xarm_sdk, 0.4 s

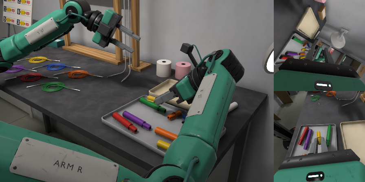R 626 -318 66, -16 77 -61, 99 16 -5, 12. L 688 -166 190, 36 -81 -46, 36 -33 87, 34. Camera 52 -691 435, 70 56 -45, 62 -78 -1
right.set_servo_cartesian([625.9, -318.4, 65.7, -175.2, -52.1, 95.3])
right.set_gripper_position(91)
left.set_servo_cartesian([688.4, -165.7, 190.2, 117.7, 9.9, 28.7])
left.set_gripper_position(260)

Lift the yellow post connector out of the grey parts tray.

right.set_servo_cartesian([636.7, -295.8, 104.7, -161.5, -53.1, 69.6])
right.set_gripper_position(0)
left.set_servo_cartesian([688.5, -165.8, 190.0, 117.7, 9.9, 28.7])
